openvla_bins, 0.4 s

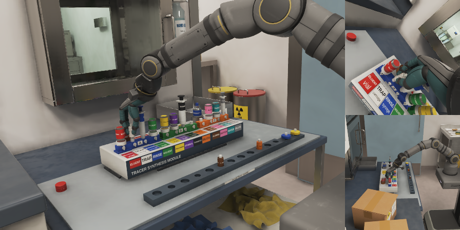R -115 45 854, 6 96 26, -74 -13 66, 6, tips 12 32 103, 20 48 105, 3 51 105. Base. Camera 1145, -7 -97 -25

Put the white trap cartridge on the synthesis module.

129 132 129 128 128 128 0 128 128 128 128 128 128 128 128 128 128 128 128
